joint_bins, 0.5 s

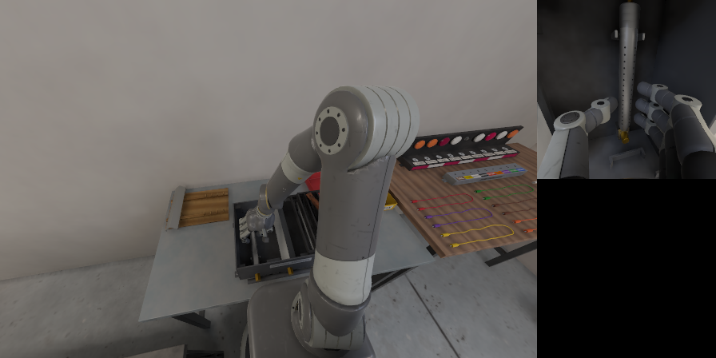R joints 13 18 26 141 20 21 -107, 405 141 51, 6 28 -96, 1 96 28, 30, tips 0 -27 176, 30 26 179, 0 26 178, -30 25 178. Torso joints 742. Base. Camera 20 142 788, 68 -12 -72, -18 -98 0

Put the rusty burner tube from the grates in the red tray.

134 82 129 121 110 190 123 50 128 128 128 128 128 128 128 128 128 128 128 128 128 128 128 128
